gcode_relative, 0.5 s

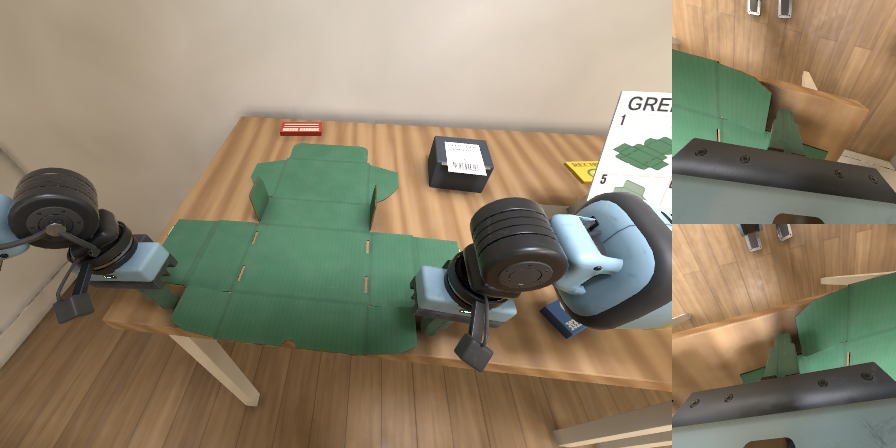R 378 -140 875, 2 15 -99, 9 98 15, 0. L 418 279 873, -2 -16 -99, 10 98 -16, 0. Base. Head 1 47. Camera 197 1 1300, 68 1 -74, 1 -100 0

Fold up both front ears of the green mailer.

T2 G91 G1 X-0.1 Y-1.4 Z0.4
